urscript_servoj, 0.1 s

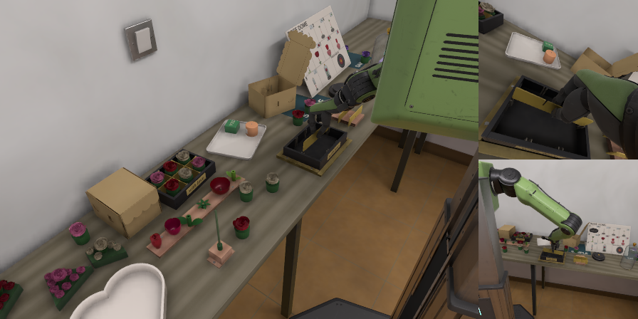R joints -46 55 108 -31 76, 280 -412 63, 5 8 -100, 91 -40 1, 0, tips 15 39 124, 24 50 126, 7 53 125, -10 43 56. Torso joints 844. Base. Camera 126 528 723, 32 -70 -63, -92 -39 -4
servoj([-0.8010, 0.9612, 1.8879, -0.5407, 1.3335])
rq_move(255)
set_thumb([0.015, 0.039, 0.124])
set_index([0.024, 0.050, 0.126])
set_middle([0.007, 0.053, 0.125])
set_ring([-0.010, 0.043, 0.056])
set_torso([0.844])
set_base([0.000, 0.000, 0.0000])

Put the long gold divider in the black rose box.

servoj([-0.7993, 0.9591, 1.8864, -0.5428, 1.3283])
set_thumb([0.019, 0.051, 0.120])
set_index([0.022, 0.044, 0.123])
set_middle([0.006, 0.049, 0.124])
set_ring([-0.010, 0.042, 0.056])
